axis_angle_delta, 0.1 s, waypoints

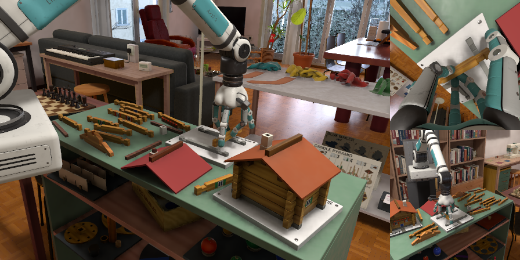R 678 57 66, 0 0 -100, -36 93 0, 9, tips 0 -13 146, 89 -29 145, 7 11 146, -7 10 146, -90 -29 145. Base. Camera 87 -694 470, 49 78 -39, 85 -52 3

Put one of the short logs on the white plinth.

position: 0.5 -1.0 -1.2; rotation: -0.07 0.43 -0.90 0.3; gripper: 0.0; thumb: 0.0 1.7 -1.1; index: 0.0 0.0 0.0; middle: -0.4 -1.2 -0.7; ring: 0.4 -1.4 -0.8; little: 0.0 0.0 0.0
base: 0.0 0.1 0.0
